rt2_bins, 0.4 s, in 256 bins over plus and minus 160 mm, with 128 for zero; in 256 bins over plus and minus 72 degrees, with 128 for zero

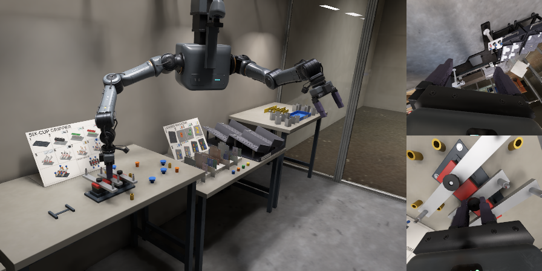R 346 -624 946, 0 0 -100, 100 -2 0, 27. L 807 307 1357, 43 37 -83, -9 93 36, 94. Base. Camera 1877 -743 1658, -88 36 -31, 36 93 5

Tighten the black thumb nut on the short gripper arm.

0 128 128 128 128 128 128 141 128 128 128 128 128 128 0 128 128 128
